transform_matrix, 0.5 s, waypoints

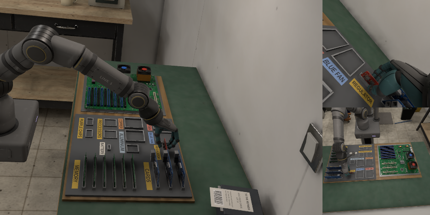R 622 -105 49, 1 -2 -100, 100 4 1, 18, tips 13 24 104, 20 55 106, 6 55 105. Base. Camera 381 -1149 798, 17 85 -49, 98 -12 13
matrix: -0.035 0.999 0.015 0.622 0.999 0.036 -0.018 -0.105 -0.018 0.014 -1.000 0.049; gripper: 0.018; thumb: 0.013 0.024 0.104; index: 0.020 0.055 0.106; middle: 0.006 0.055 0.105
base: 0.000 0.000 0.000

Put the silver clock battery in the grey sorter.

matrix: -0.034 0.999 0.014 0.611 0.999 0.034 -0.017 -0.080 -0.017 0.013 -1.000 0.076; gripper: 0.012; thumb: 0.013 0.029 0.103; index: 0.020 0.052 0.106; middle: 0.006 0.052 0.104
